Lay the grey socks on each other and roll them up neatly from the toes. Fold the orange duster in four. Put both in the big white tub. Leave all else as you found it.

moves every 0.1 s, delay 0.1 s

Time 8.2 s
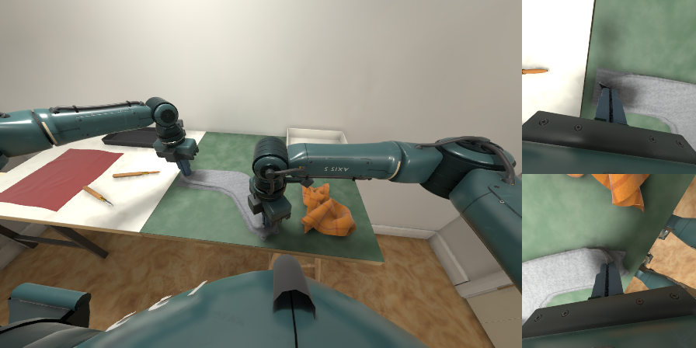C544 R503605311500600500546500411002e578548303 L437605358500600500599500487003e390536300

hold
hold
R500500500501500500540 L501500500500500500540
R500500500501500500540 L501500500500500500540
R500500500500500500539 L500500500500500500540
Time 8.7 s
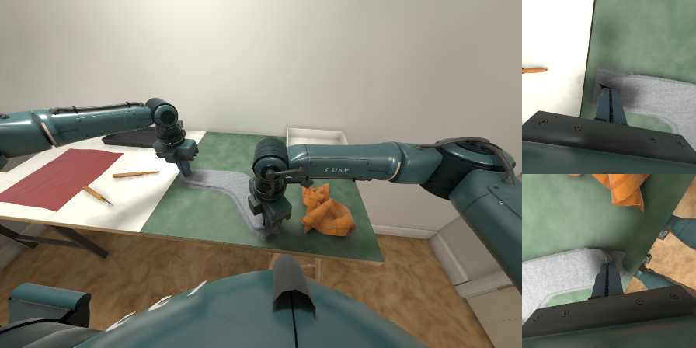C544 R503605311500600500547500411005e579548302 L437605358500600500599500487005e390536300

L500500500500500500540
L500500500500500500540
L500500500500500500538
hold
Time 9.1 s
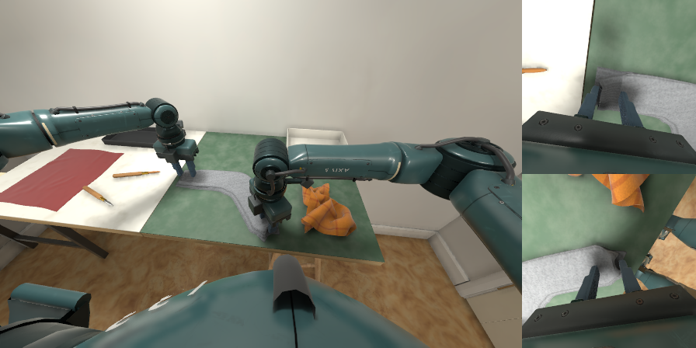C544 R503605311500600500547500411044e578548303 L437605358500600500599500487046e390536300

hold
hold
hold
hold
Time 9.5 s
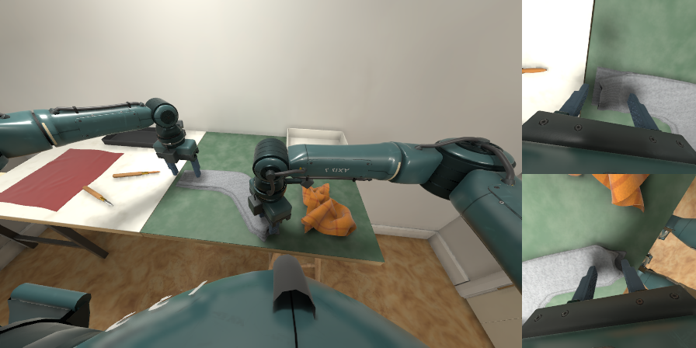C544 R503605311500600500547500411044e578548303 L437605358500600500599500487070e390536300

hold
R500498500 L500492500
R500495499 L500479500e499489498
R500492499 L504470498501497495500
R501491499 L511470495503492487500
